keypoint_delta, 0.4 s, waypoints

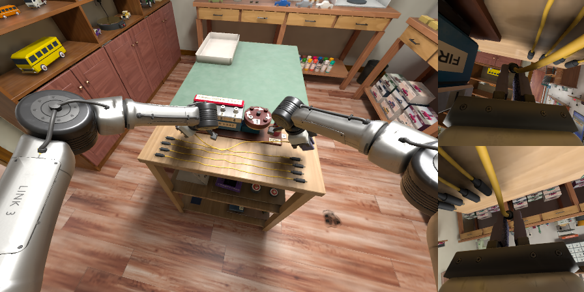R 320 462 353, 64 76 -13, 31 -10 95, 12. L -146 463 446, -62 67 42, -47 11 -87, 12. Camera 532, 0 80 60, 100 0 0

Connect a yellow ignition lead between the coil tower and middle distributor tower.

R506426467430543546431542518 L547422482568552479545549461
